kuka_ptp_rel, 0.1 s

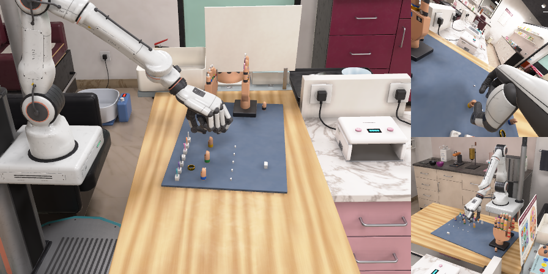R joints -4 2 128 -55 14 58, 615 22 59, 11 -1 -99, 98 -18 11, 15, tips 24 41 155, 25 92 157, 9 62 106, -14 57 94, -30 55 84. Torso joints 411. Base. Camera 714 -1308 823, -8 86 -50, 100 8 -2

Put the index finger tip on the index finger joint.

PTP_REL {A1 -0.06, A2 0.43, A3 0.22, A4 -2.68, A5 -0.36, A6 2.96}
GRIP(14.8)
